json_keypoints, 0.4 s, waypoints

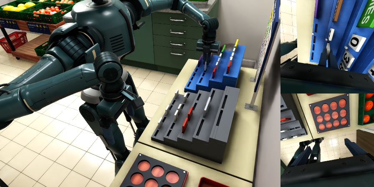R 299 -348 283, 0 0 -100, 0 -100 0, 110. L 406 341 128, 1 -1 -100, 100 0 1, 7. Base. Camera 589 -691 756, -41 66 -63, 89 45 -10
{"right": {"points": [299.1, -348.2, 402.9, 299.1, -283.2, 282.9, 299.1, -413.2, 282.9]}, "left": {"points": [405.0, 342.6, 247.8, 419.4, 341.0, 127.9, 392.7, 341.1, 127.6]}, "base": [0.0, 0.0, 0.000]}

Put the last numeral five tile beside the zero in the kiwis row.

{"right": {"points": [299.3, -348.5, 403.1, 299.2, -283.5, 283.2, 299.3, -413.5, 283.1]}, "left": {"points": [403.9, 342.1, 223.1, 414.9, 340.5, 103.2, 394.9, 340.5, 103.0]}}
